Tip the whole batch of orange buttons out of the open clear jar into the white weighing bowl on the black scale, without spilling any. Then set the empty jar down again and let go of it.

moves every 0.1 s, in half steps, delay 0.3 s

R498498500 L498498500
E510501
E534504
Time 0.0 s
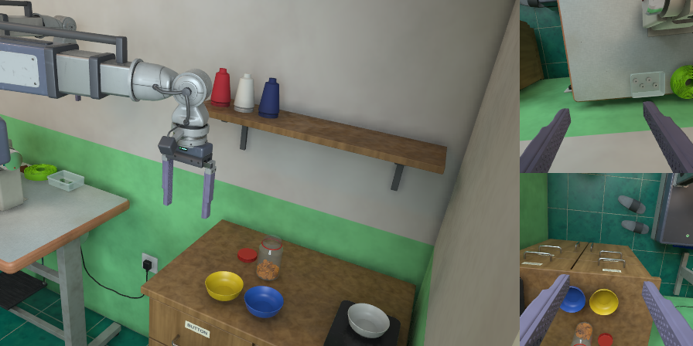C524 R472606428500600500409500543080e447543431 L337606615500600500410500543080e326543593

R500498502 L500498502 E563507
E581509
E578508
E554506
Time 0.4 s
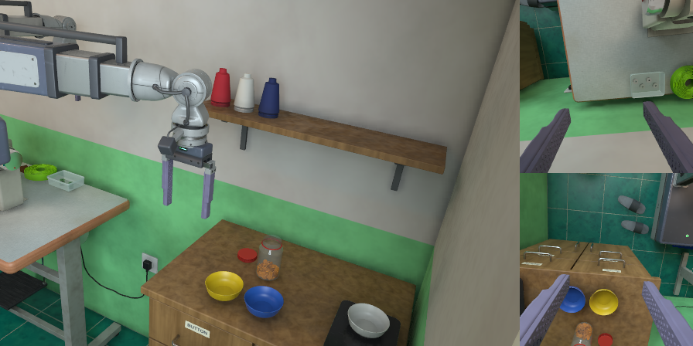C524 R472606428500600500409500542080e447543431 L337606615500600500410500543080e326543592

hold
hold
hold
hold
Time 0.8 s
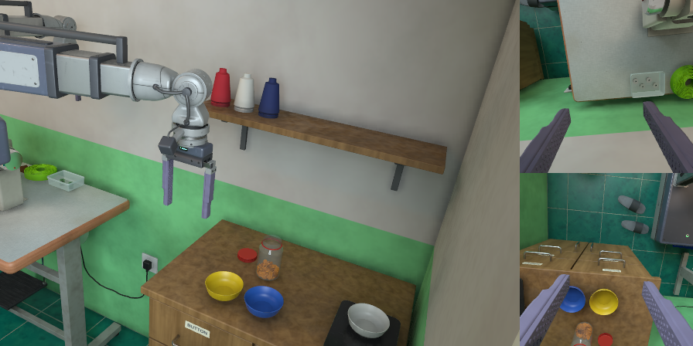C524 R472606429500600500409500542080e447543431 L337606615500600500410500543080e326543593

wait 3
R497504501 L497504501
R497514501e500516500 L497516501e500516500
R500528500e500530500 L499528502e500530500
R500540500e500540500 L500540500e500540500
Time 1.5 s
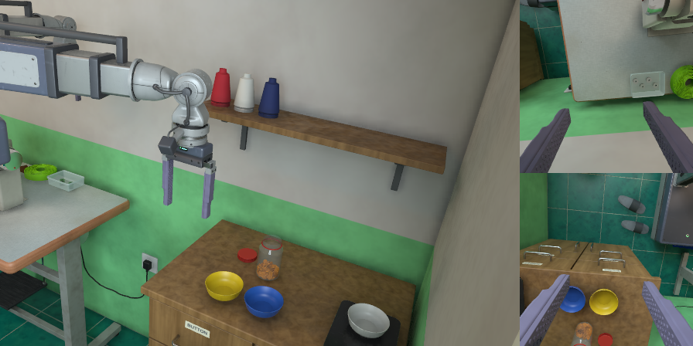C524 R472606429500600500409500542080e447543431 L337606615500600500410500543080e326543593

R500550500e500546500 L500550500e500546500
R497560501e500548500 L500560500e500548500
R497558501e500548500 L499560502e500548500
R499560502e500548500 L497560501e500548500
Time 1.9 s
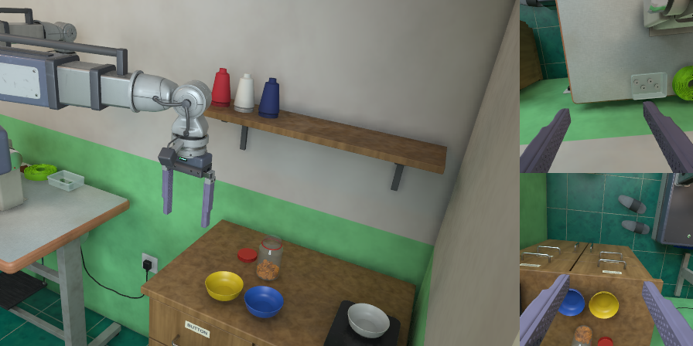C524 R472613428500600500409500542080e447548431 L337612615500600500410500543080e326548593

R499558502e500548500 L497560501e500548500
R499560502e500548500 L499560502e500548500
R497558501e500548500 L500560500e500548500
R500558500e500548500 L500558500e500548500
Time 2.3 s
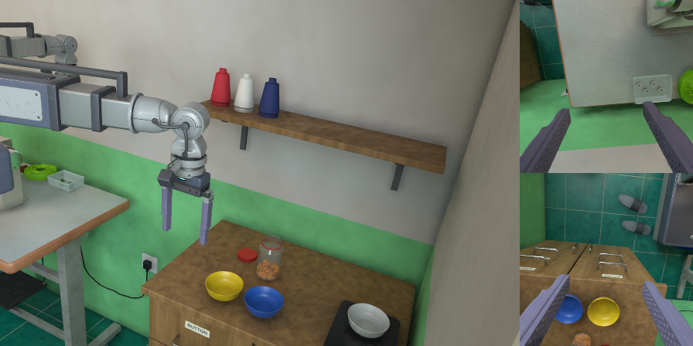C524 R472623428500600500409500542080e447559431 L337623615500600500410500543080e326559593

R500558500e500548500 L498560499e500548500
R500558500e500546500 L499560502e500546500
R497558501e500548500 L499560502e500548500
R497560501e500548500 L499560502e500548500
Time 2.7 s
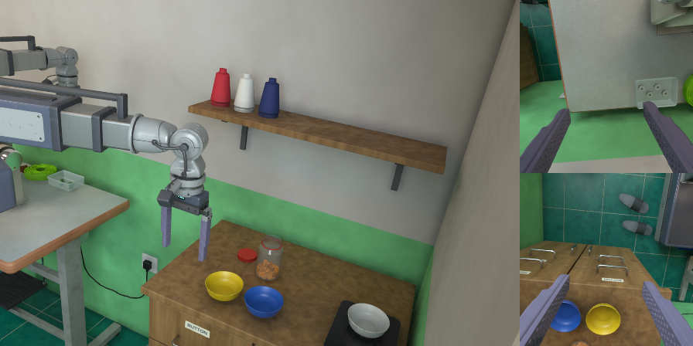C524 R472633429500600500409500542080e447569431 L337633615500600500410500543080e326569592

R499558502e500548500 L497558501e498548499
R500556500e500546500 L498558499e498546499
R500552500e500546500 L498552499e500546500
R498542499e500544500 L500544500e500544500
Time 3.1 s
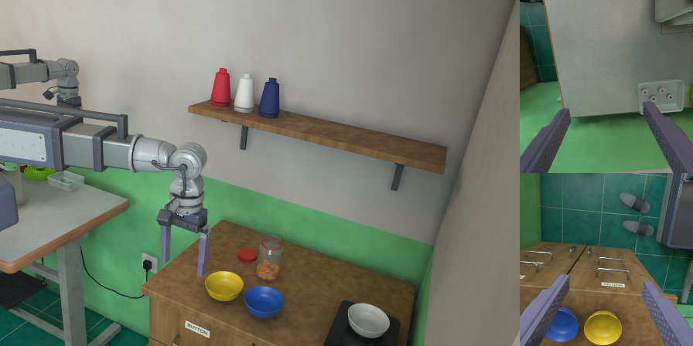C524 R472643429500600500409500542080e447579431 L337643615500600500410500543080e326579593

R497528501e500530500 L499528502e500530500
hold
R499498502
hold
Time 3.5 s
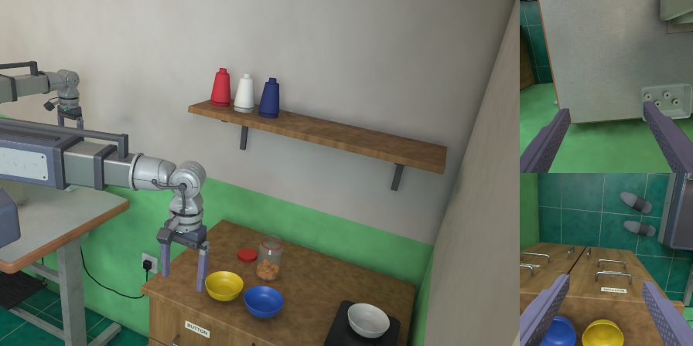C524 R472652428500600500409500542080e447588431 L337652615500600500410500543080e326588592

hold
R502498501
R511498505497494493500 L505498503504500498500
R524496511497488486500 L515498507508502495500
R540494519494478477500 L524498511514504493500
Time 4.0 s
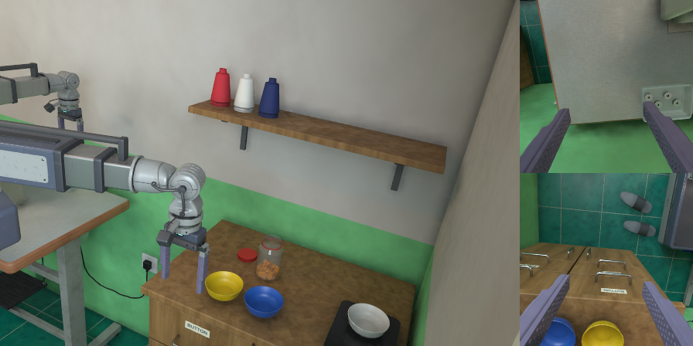C524 R472653429500600500409500542080e447590431 L337652615500600500410500543080e326590593

R558490525492470468500 L532496513518504490500
R570482536489462462500 L536492514521506490500
R576474544485456457500 L541490514524506489500
R575466553482452455500 L542488515525506487500
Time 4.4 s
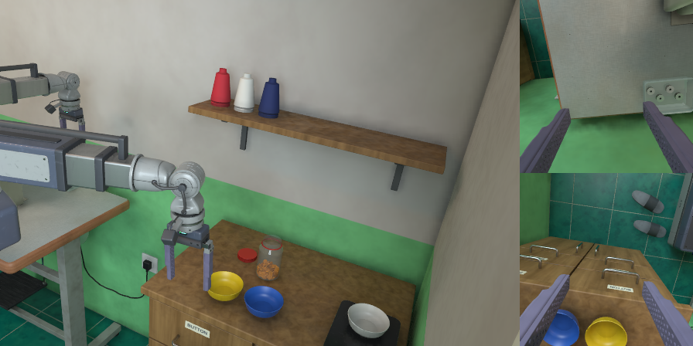C524 R477652430508600498407509535080e446590434 L340652616503600505410500544080e327590591

R568460561481450456500 L542486515523506486500
R555458566477448461500 L542482513523506486500
R542458575474444467500 L543478511523506486500
R526464578472442473500 L541476510524506485500
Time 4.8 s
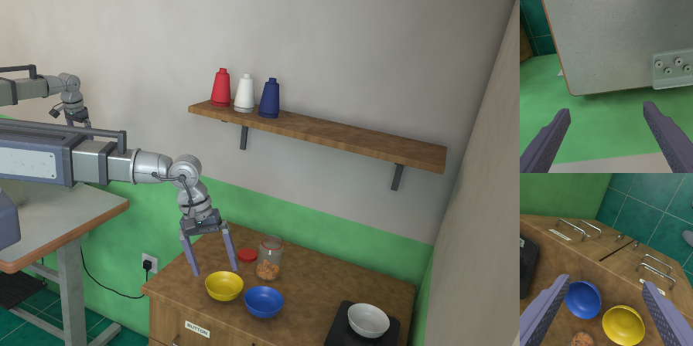C524 R492648439537593495407537505080e443590442 L348651619510597520412500547080e329590584

R514468578469444478500 L540474509524506485500
R506472580465444480500 L542472505524506485500
R502474582464444482500 L542468505523504486500
R502474582464444482500 L540466504523504486500
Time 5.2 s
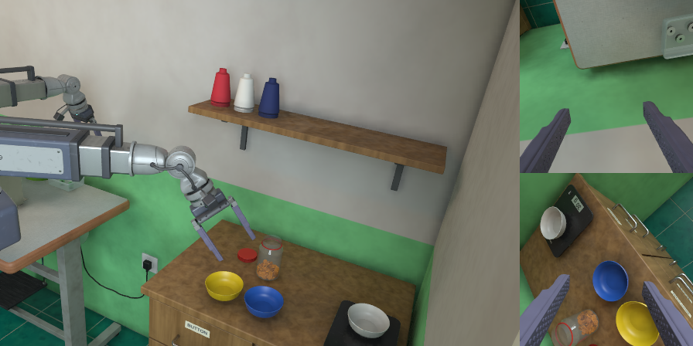C524 R501641453559581499424554463080e439590452 L357647622521591535414500551080e331590578

R505470581464446479500 L539464502521506485500
R507462581464448474500 L539460499523506484500
R512452581466450468500 L540458497523506484500
R518442583467452462500 L539456494523506484500
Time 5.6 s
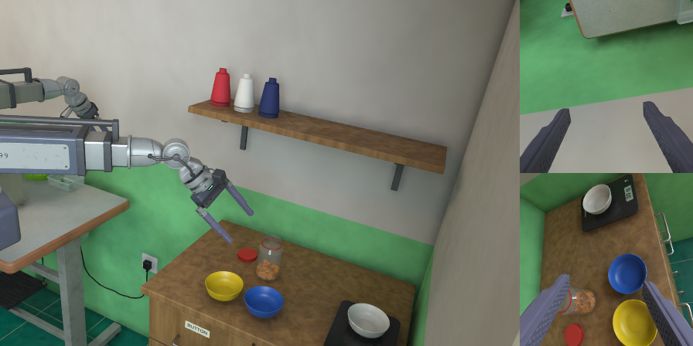C524 R502636470568573505453548426080e435590461 L365641623530582548416500554080e332590571

R521432582468454458500 L535456494521506485500
R517426580470458454500 L530458493520506487500
R514422574474464452500 L527460491518506488500
R511424564479470455500 L520468494514504490500
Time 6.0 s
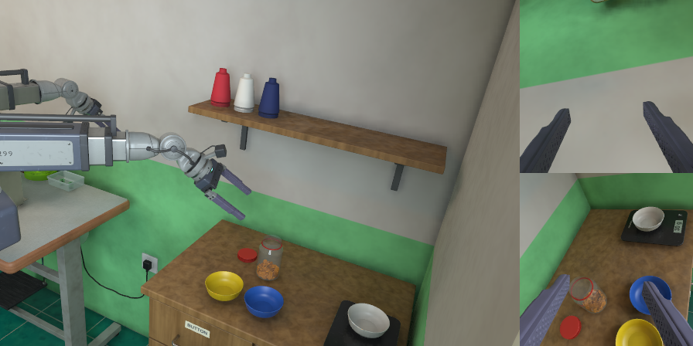C524 R504627486579559514492532406080e431590470 L373634622541570559418500557080e333590565

R507434552483476463500 L513476494510502492500
R503448535488484471500
R500462522491490480500 L501494498
R498478511495494490500
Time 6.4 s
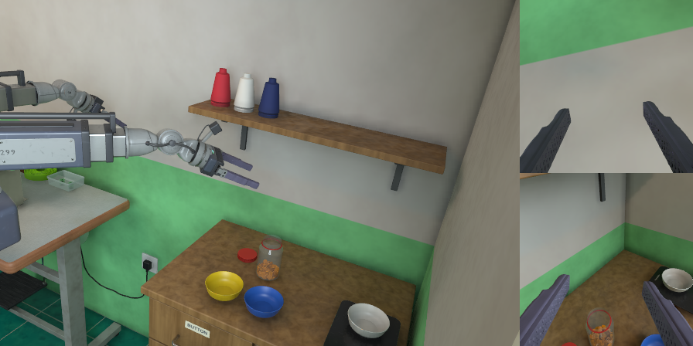C524 R508613501589537526524511404080e429590475 L379626621549558565420500560080e333590560

hold
hold
hold
hold
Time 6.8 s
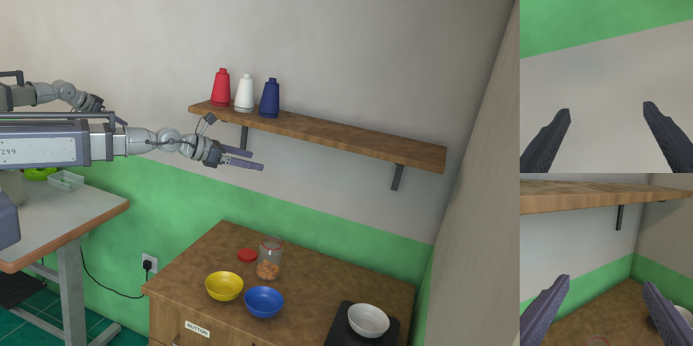C524 R508606506591525532533500406080e428590476 L380625620550556566420500560080e333590559

hold
hold
L499498502
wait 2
L497498501
hold
R500498500 L498500499
R500504500e500506500 L500506500e500506500
R500514500e500516500 L500514500e499516502
R497524501e500526500 L499524502e499526502
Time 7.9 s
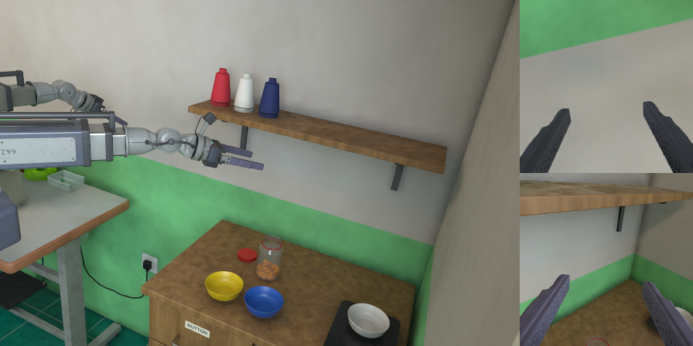C524 R508605506591525532533500406080e428590476 L380625620550556566420500560080e333590559

R497532501e500536500 L497534501e497536501
R497540501e500542500 L497542501e499542502
R500548500e502546501 L498548499e501546503
R500554500e502548501 L500556500e502548504
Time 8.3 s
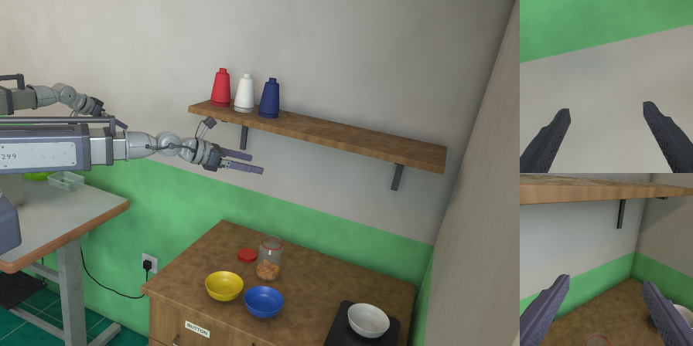C524 R508609506591525532533500406080e428592476 L380629620550556566420500560080e333592559

R500556500e502548501 L500556500e502548504
R497554501501500498500e500548500 L500554500e502548504
R497552501e500548500 L498552499e501548503
R497552501e500548500 L497554501e501548503
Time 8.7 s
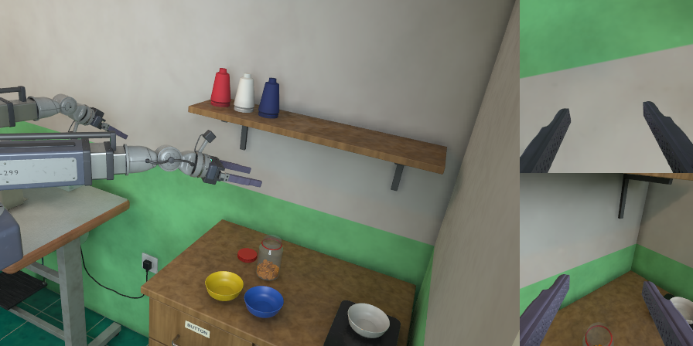C524 R508619506591526532533500406080e428602476 L380639620550557566420500560080e333602559

R500552500e502548501 L499554502e501548503
R500550500e502548501 L499552502e501548503
R500550500e500546500 L500552500e500546500
R497550501e500546500 L498552499e500546500
